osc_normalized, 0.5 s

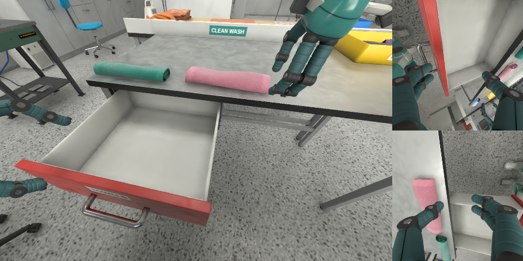R 479 -92 906, 24 10 -96, -97 0 -25, 52, tips 0 -35 145, 12 34 146, -12 34 146. L 260 295 840, 42 -43 -80, 88 0 47, 94, tips 0 56 146, 12 -55 147, -12 -55 147. Base. Head 12 48. Camera 185 17 1037, 66 14 -74, 21 -98 0

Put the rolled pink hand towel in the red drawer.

[0.000, 0.000, 0.000, 0.000, 0.000, 0.000, 0.17, 0.000, 0.000, 0.000, 0.000, 0.000, 0.000, 0.000, 0.000, 0.000, 0.425, -0.097, 0.104, 0.094, 0.157, 0.038, -0.65, 0.000, 0.000, 0.000, 0.000, 0.000, 0.000, 0.000, 0.000, 0.000, 0.000, 0.000, 0.000, 0.000, 0.000]
